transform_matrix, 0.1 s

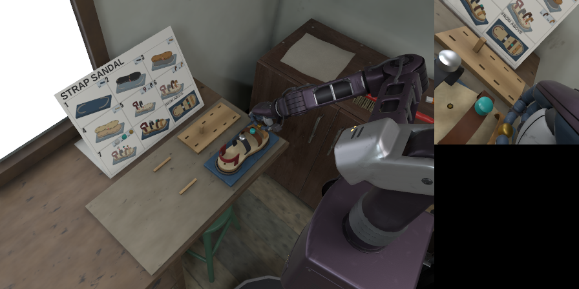R 386 -394 74, 0 0 -100, 99 -15 0, 6, tips 14 25 91, 15 50 92, 6 37 56, -9 35 50, -18 34 45. Base. Camera 137 290 960, 30 -50 -81, -84 -54 3
matrix: 0.152 0.988 -0.004 0.386 0.988 -0.152 0.003 -0.394 0.002 -0.004 -1.000 0.074; gripper: 0.006; thumb: 0.014 0.025 0.091; index: 0.015 0.050 0.092; middle: 0.006 0.037 0.056; ring: -0.009 0.035 0.050; little: -0.018 0.034 0.045
base: 0.000 0.000 0.000

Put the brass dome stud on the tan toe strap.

matrix: 0.152 0.988 -0.004 0.386 0.988 -0.152 0.003 -0.393 0.002 -0.004 -1.000 0.074; gripper: 0.014; thumb: 0.013 0.018 0.091; index: 0.014 0.056 0.092; middle: 0.006 0.037 0.058; ring: -0.009 0.035 0.051
